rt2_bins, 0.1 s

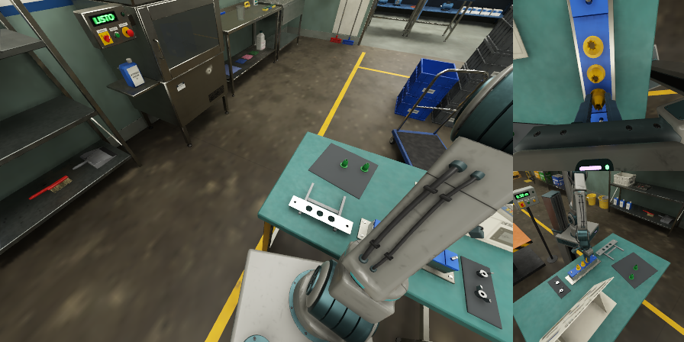R 300 -276 85, 0 0 -100, -94 34 0, 23. Base. Camera -1 163 688, 62 11 -78, 17 -98 0

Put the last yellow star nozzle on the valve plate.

0 128 128 128 128 128 128 215 128 128 128
